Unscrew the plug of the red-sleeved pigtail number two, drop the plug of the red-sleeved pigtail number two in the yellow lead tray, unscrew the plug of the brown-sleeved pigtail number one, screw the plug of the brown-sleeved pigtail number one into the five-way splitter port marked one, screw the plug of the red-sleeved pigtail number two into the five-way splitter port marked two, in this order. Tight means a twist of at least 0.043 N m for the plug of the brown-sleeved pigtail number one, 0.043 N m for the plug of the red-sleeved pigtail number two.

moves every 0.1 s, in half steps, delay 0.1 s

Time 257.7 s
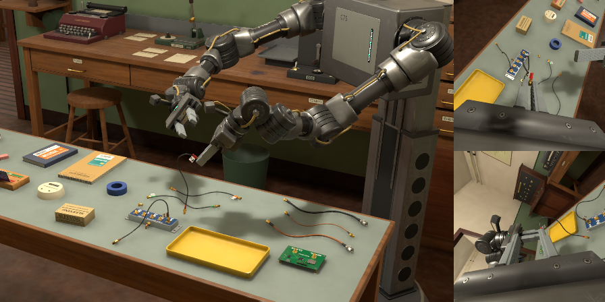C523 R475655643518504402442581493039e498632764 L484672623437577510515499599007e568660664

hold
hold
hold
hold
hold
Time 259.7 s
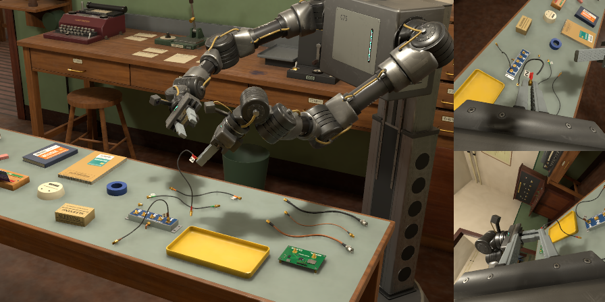C523 R475655643518504402442581493039e498632764 L484672623437577510515499599007e568660664

hold
hold
hold
hold
hold
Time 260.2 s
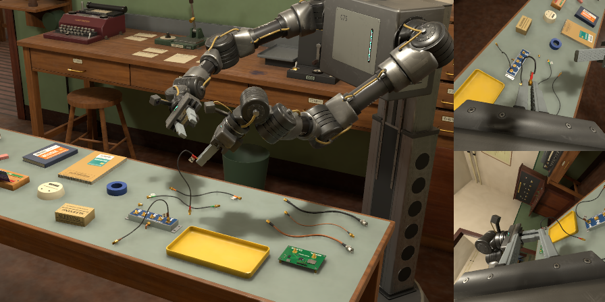C523 R475655643518504402442581493039e498632764 L484672623437577510515499599007e568660664

hold
hold
hold
hold
hold
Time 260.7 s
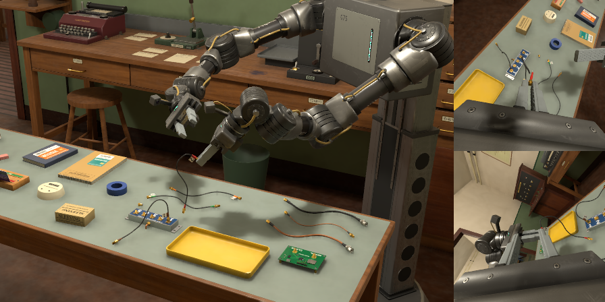C523 R475655643518504402442581493039e498632764 L484672623437577510515499599007e568660664

hold
hold
hold
hold
hold
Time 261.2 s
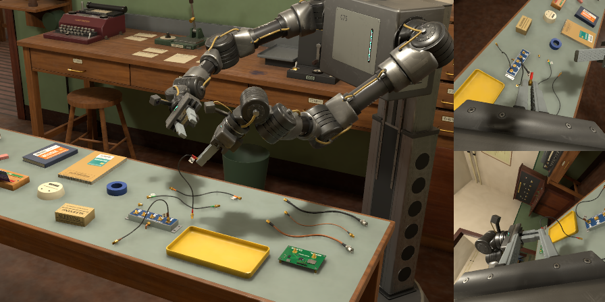C523 R475655643518504402442581493039e498632764 L484672623437577510515499599007e568660664

hold
hold
hold
hold
hold
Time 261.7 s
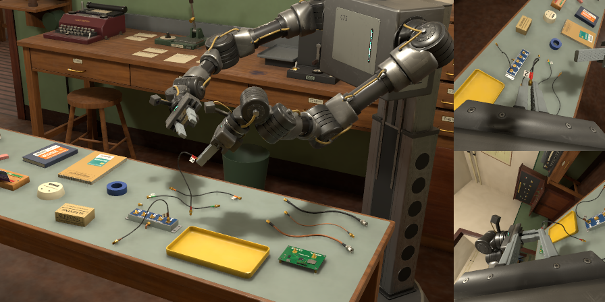C523 R475655643518504402442581493039e498632764 L484672623437577510515499599007e568660664

hold
hold
hold
hold
hold
